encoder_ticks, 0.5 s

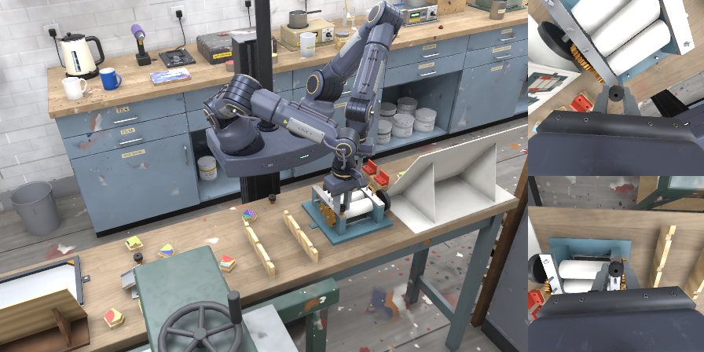R joints -8 60 28 73 -47 68 43, 540 2 116, 0 0 -100, 12 -99 0, 26. L joints 4 31 22 119 -43 47 10, 384 140 116, 0 0 -100, -64 -77 0, 24. Torso joints 584. Base. Camera 1437 -578 964, -77 29 -57, 38 92 -5
1954,2735,2366,2882,1518,2823,2537,26,2098,2401,2293,3398,1554,2582,2159,24,584,0,0,2048

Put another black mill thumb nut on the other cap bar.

1885,2714,2238,2878,1631,2779,3181,0,2210,2435,2434,3398,1470,2636,1518,0,584,0,0,2048
